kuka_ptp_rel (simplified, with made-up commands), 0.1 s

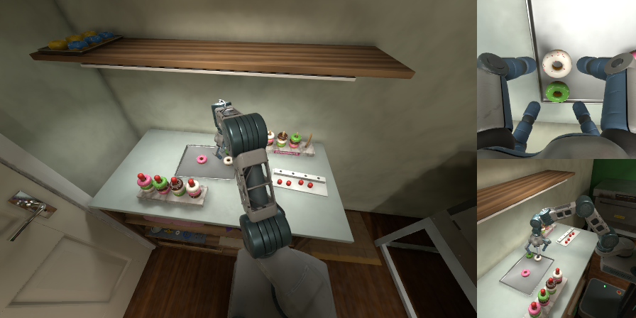R joints -48 21 32 85 8 56 -28, 603 312 94, 14 -2 -99, 66 75 8, 83, tips 0 -51 157, 51 0 157, 0 51 158, -51 0 157. Torso joints 588. Base. Camera 18 174 708, 66 9 -75, 14 -99 0

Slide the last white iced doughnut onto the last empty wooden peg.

PTP_REL {A1 0.00, A2 0.12, A3 1.09, A4 0.83, A5 -0.40, A6 -1.88, A7 0.36}
GRIP(76.5)
SET_thumb({thumb_x 0.0, thumb_y 4.4, thumb_z -0.1})
SET_index({index_x -5.7, index_y 0.0, index_z -0.6})
SET_middle({middle_x 0.0, middle_y -4.7, middle_z -0.2})
SET_ring({ring_x 4.3, ring_y 0.0, ring_z -0.2})
